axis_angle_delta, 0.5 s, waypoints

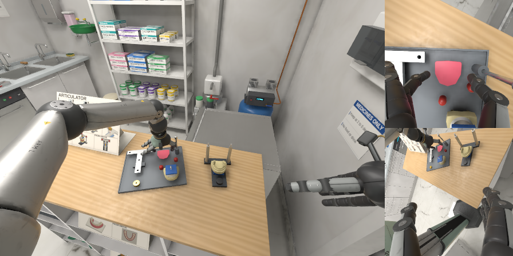R 393 -185 364, 20 64 -74, 42 -74 -52, 126, tips 0 -75 145, 23 74 147, 0 74 147, -23 74 147. L 693 317 62, 26 12 -96, 34 -94 -3, 74, tips 0 47 145, 23 -102 130, 0 -45 146, -23 -102 130. Base. Camera 139 20 695, 76 19 -62, 24 -97 0

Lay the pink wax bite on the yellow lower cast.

right position: 0.0 0.0 0.0
left position: 0.0 0.2 -0.1; rotation: 0.16 0.53 0.83 0.2; gripper: 7.4; thumb: 0.0 0.0 0.0; index: 0.0 -0.1 -0.1; middle: 0.0 0.0 0.0; ring: 0.0 -0.1 -0.1
base: 0.0 0.0 0.0
